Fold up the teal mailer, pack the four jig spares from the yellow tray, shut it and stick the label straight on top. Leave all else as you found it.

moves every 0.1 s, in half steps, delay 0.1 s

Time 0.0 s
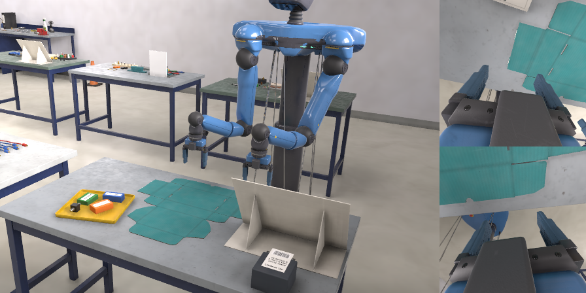C520 R476703740500600500407500536094e538667786 L546691661500600500407500536094e602653713

hold
R500494500 L500494500
R500480500e500482500 L500480500e500482500
R500464500e500464500 L500464500e500464500
R500456500e500458500 L500456500e500456500
R501458502e500460500 L501458502e500460500
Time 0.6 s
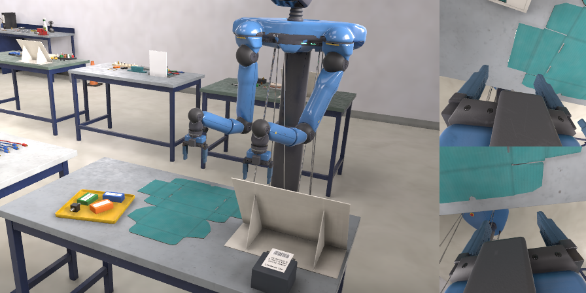C520 R476697740500600500407500536094e538663785 L545686660500600500407500536094e602649713

R500468500e502462501 L501468502e501464502
R500486500 L500486500
hold
hold
hold
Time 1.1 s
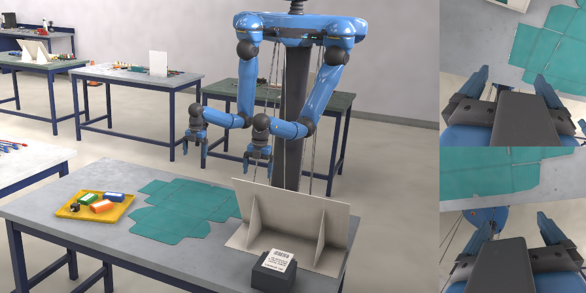C520 R476692741500600500407500536094e538656786 L546680661500600500407500536094e602642713

hold
R521492453492500502460 L536502488493500504460
R539486405483500505460 L572504475486500510460
R545484391480500503460 L587506471482498511460
R547484390480502503460 L587506469482498511500
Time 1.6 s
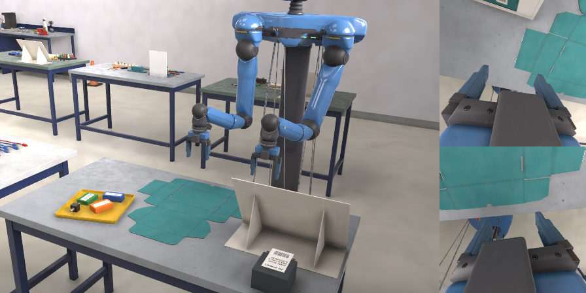C520 R481690727498600492407501536080e537656785 L555681657495600493407498536094e609646716

R545484389478502504460 L583508470484500510460
R543486389478500504465 L581508470484500508460
R541486390478500504500 L581506470482500509462
R543484391478500504500 L579504471482498511500
R545482391480500503500 L581504470482498511500
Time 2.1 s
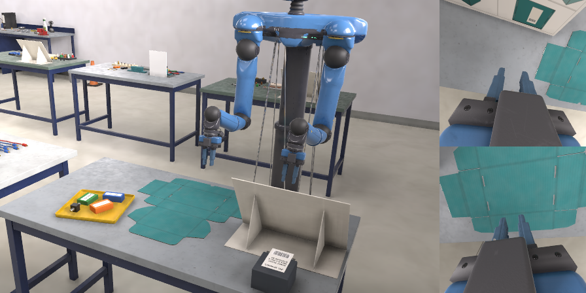C520 R493687699494597475407504537023e534656779 L577683649486597478407495536033e625653726

R541484398480500503500 L578506473484500508500
R527490437486500502500 L547504483491500505500
R509496479
L498498501
hold
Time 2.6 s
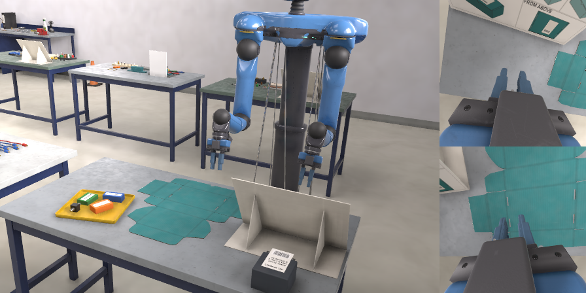C520 R502684679492593463407506536023e532655772 L592684644480593468407493536024e632655733

hold
hold
B501497499
B503488497
B506475495
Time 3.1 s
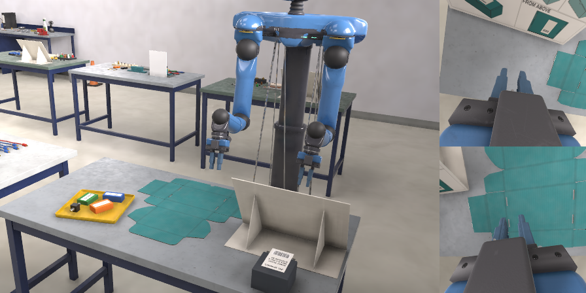C520 R500683680492592463407507536023e532655772 L591684644480593468407493537024e632655733

B509463493
B511453490
B512446488
B514442488
B514441488
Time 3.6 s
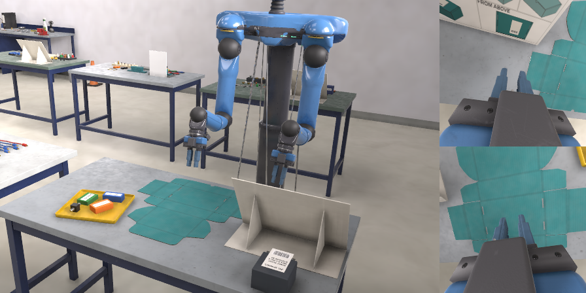C520 R471684687491592463408507539023e510655778 L560684648479593469409493540024e608655735

B513444488
B512449489
B510456491
B508466493
B505478495
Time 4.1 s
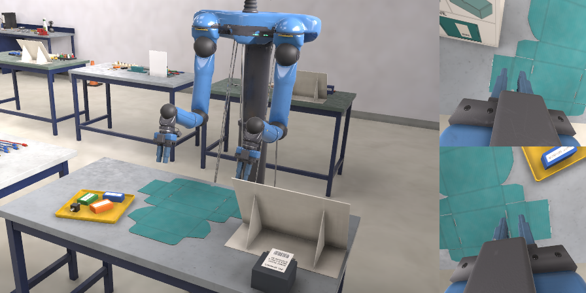C520 R438684697490592463410507543023e479655786 L526684654478593469410493543024e576655739

B502491497
hold
hold
hold
hold
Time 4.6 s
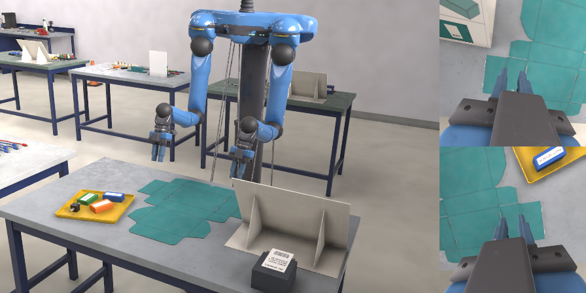C520 R435683698489592464410507544023e473655788 L522684655478593470411493544024e569655740

hold
hold
hold
R504498499
hold
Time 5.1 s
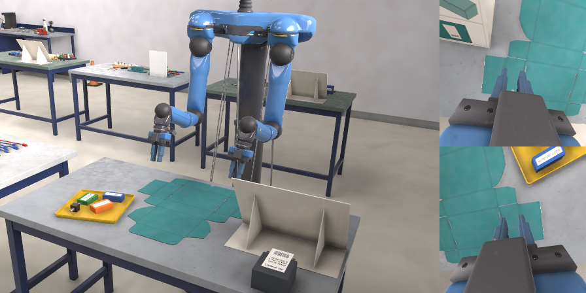C520 R433684698489592463410507544023e473655788 L521684655478593470411493544024e569655740

hold
hold
hold
hold
hold
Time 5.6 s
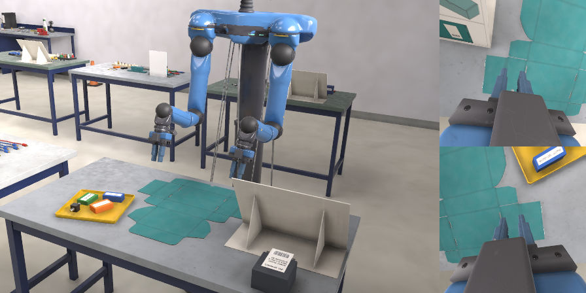C520 R434684698489592463410507544023e473655788 L521684655478593470411493544024e570655740

R492548477512498493516 L489550480513502494517
R482596457525498485500 L477598459528502488500
R476604450528498482500 L473604453530502488500
R477594452525498485500 L474592457527502491500
R481582461521498486500 L478582464525502491500
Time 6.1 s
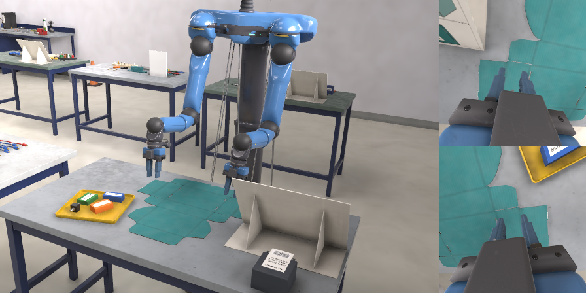C520 R430703689500598480410509544039e467652775 L517703647484598487411491544039e563652728

R486566473518498489500 L485568473519502493500
R490556478514498492500 L488558478515500494500
R493550481511498493500 L492552484513500494500
R497540490 L495540491
R499530496502500499500 L497530497502500499500
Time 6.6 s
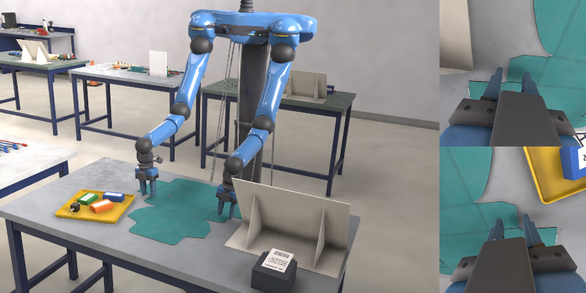C520 R427720682509599495411510543039e456640755 L513721640491599504411490544041e553641707

R502516499
hold
hold
R505504497 L493506504
R513502494 L488504507
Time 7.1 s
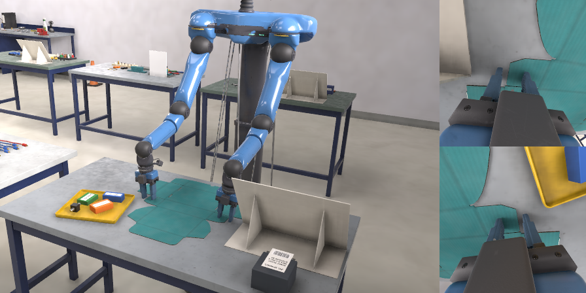C520 R427723682509600496411510544040e455638752 L513723640491600504411490544041e552639705

R516502492 L484502508
R515498494499500498500 L484498508
R511488495499500496500 L488490507501500504500
R506476498496500493500 L493476504504500507500
R509466495493500488500 L489464507506500513500
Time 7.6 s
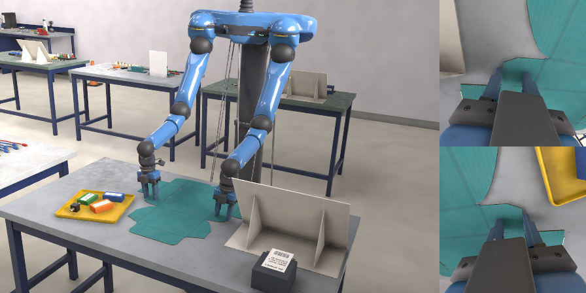C520 R430721681510599495411511544041e457639752 L510721641490599505410489543043e551640706

R517460493492500484500 L484458510508502516500
R530450488490500478500 L473450515512502522500
R544444480486500473500 L458444521514500527500
R563452471486500473507 L438454531514500527500
R575470463489498474500 L425470538512500524500
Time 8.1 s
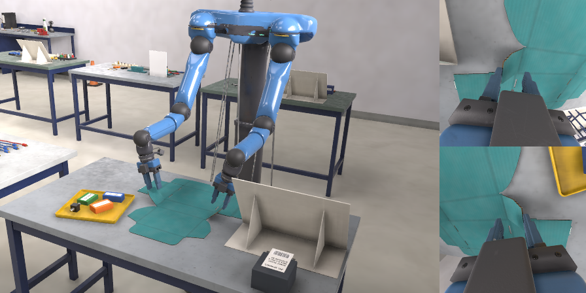C520 R436707678526596486414529542041e456641756 L504707644473596512414471542043e554641708

R582502459490498480500 L418500542511502520500
R577532463494500485500 L422532541510502514500
R562560469 L436562533506500507500
R545578476 L454580523
R527556478 L467556509
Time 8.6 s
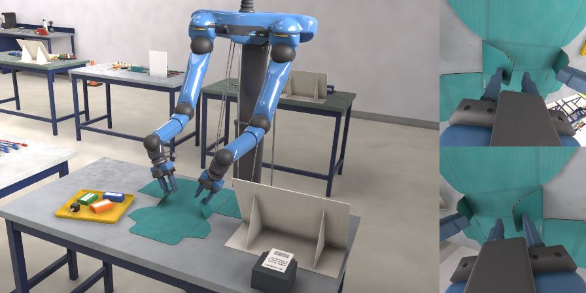C520 R455710669537591482418542540039e460641753 L485711654463591519418458540041e549641709

R517546493 L486544508
R509522502 L496522507
R502500506 L503500505
R492480508501500502500 L510480499499500498500
R479458508503500505500 L518460489498500494500
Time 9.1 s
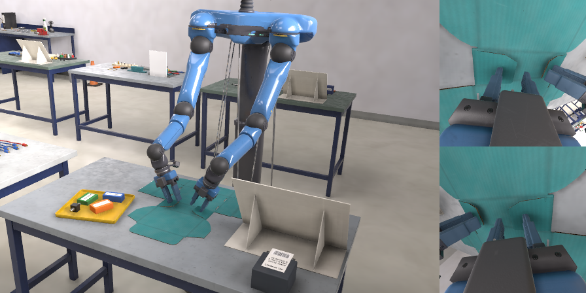C520 R458718667538591481419542540039e461638749 L482718655462591518419458540041e546638707

R469454515507500511500 L530456482495500489500
R460460521509500518500 L540460479491500482500
R456474528510500522500 L549472483490500478500
R458484538512500522500 L555484489488500478500
R476496556511500520500 L560496515489500480500
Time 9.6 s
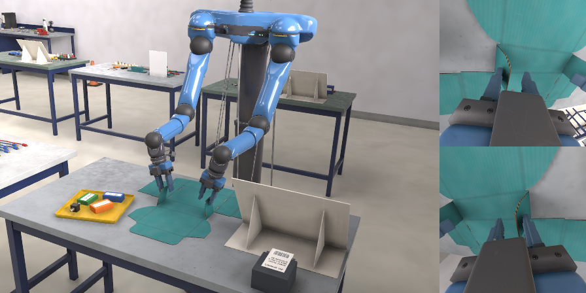C520 R447707673523596488413526542040e462641754 L493707651476596512413474542041e549641711

R499504575508500516500 L559506544492500484500
R515514595506498513500 L568514569494500487500
R519520611504498507500 L578520583498500492500
R519524617503500503500 L583524586499500496500
R515528618 L584528583499500496500
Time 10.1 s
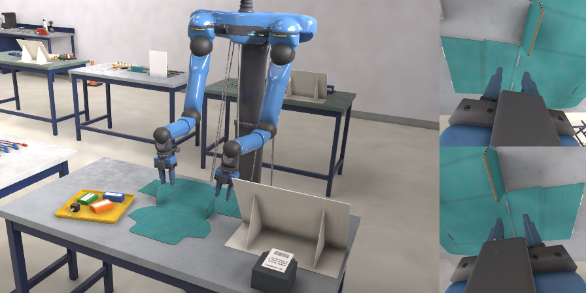C520 R448710698512599494411513543040e469651773 L512711666488599506411486543041e560651728

R513530619502500501500 L586530583
R512528615503500503500 L585528579499500498500
R513528602 L577528571
R511528586 L562528560499502496500
R507530550 L534530534
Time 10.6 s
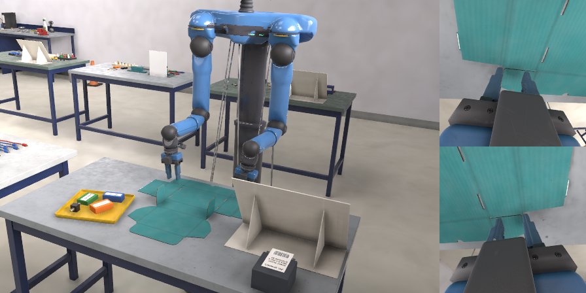C520 R451718729510599495411511544040e480656801 L535718688490599505411489543041e577656754

R502530514 L509530510
R497518497 L499518498
R499506496
hold
hold
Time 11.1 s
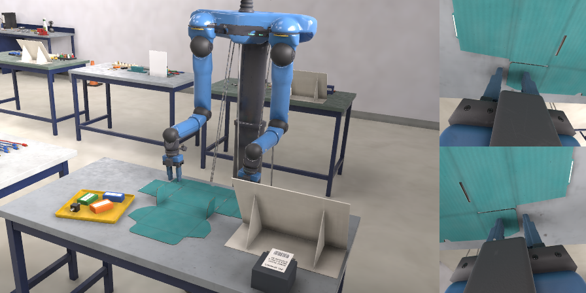C520 R452723733510599495411511544039e482656806 L538723691491600504411490544040e579656759

R505502495500500500500 L492502502
R512502493 L487502506
R517500493 L486502508
R517498493 L486498508
R511488495497500497500 L489490507503500505500
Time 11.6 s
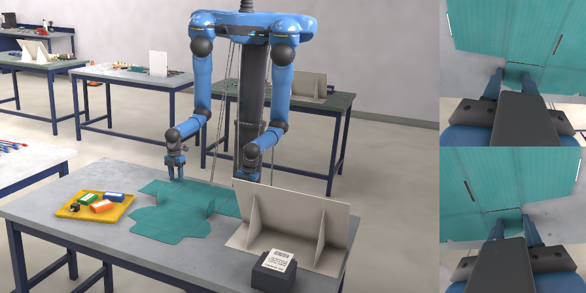C520 R454723732509600496411510544040e482656807 L535723692492600504411491544041e580656759

R505476497496500493500 L493478504504500507500
R509468495495500489500 L489466505506500513500
R517460493492500484500 L484458508509500518500
R527450486488500476500 L473450514512500522500
R542446480486498473500 L458446521513500526500
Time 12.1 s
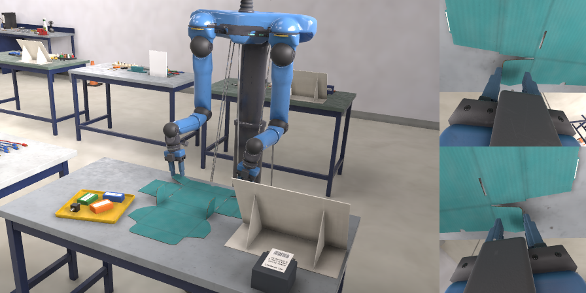C520 R456714731517598491412520543043e483656807 L533714693482598509412480543044e580656760

R560454469486498473507 L440452531514500527506
R575470463489500474500 L425470538514502527500
R582500459490500478500 L418500541512502522500
R580530460493498483500 L422530540510500514500
R566560468 L434560532
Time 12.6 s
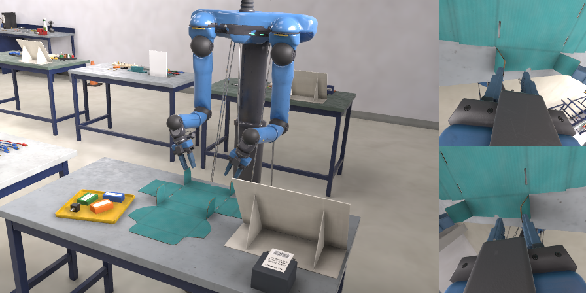C520 R473702723535592482417539540036e482655807 L516702702464592517418461541036e579655758

R547578475 L450578524
R528556480 L468556511
R515546494 L486544508499500504500
R509526502 L495526505
R503504503 L501504504
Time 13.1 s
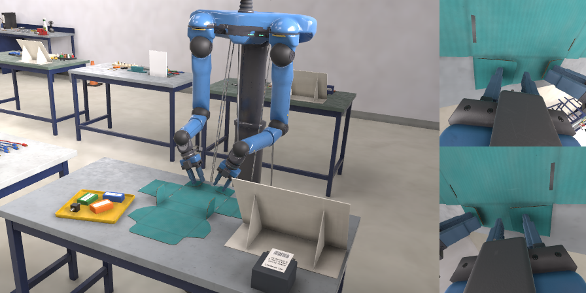C520 R482718718538591482418542540040e481656806 L507718706462591518418458540040e580656757

R493482506501500502500 L510482497499500498500
R481462507503502503500 L516462490498500494500
R470456512505502509500 L526456483495500491500
R463460516508500514500 L536460480492500486500
R458472520511500520500 L541472477490500480500
